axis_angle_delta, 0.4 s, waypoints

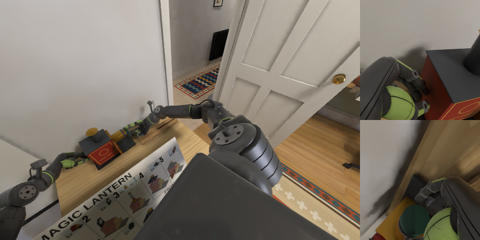R 571 -217 862, 36 93 8, 26 -1 -97, 60, tips 15 9 124, 24 84 125, 6 84 125, -10 40 65, -22 39 59. L 589 9 867, -9 -72 -69, -99 12 1, 4, tips 15 -37 124, 24 -56 125, 6 -57 126, -10 -40 66, -21 -39 60. Base. Head -52 47. Camera 74 -62 1413, 41 -54 -73, -79 -61 0

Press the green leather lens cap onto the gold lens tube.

right position: -0.1 -0.4 0.0; gripper: 5.8; thumb: 0.0 0.2 0.0; index: 0.0 -0.1 0.0; middle: 0.0 0.0 0.0; ring: 0.0 0.0 0.0; little: 0.0 0.0 0.0
left position: -0.1 -0.1 0.2; rotation: -0.50 -0.24 -0.83 0.3; gripper: 1.8; thumb: 0.0 0.8 0.0; index: 0.1 -1.4 0.1; middle: 0.0 -0.8 0.0; ring: 0.0 0.0 0.0; little: 0.0 0.0 -0.1
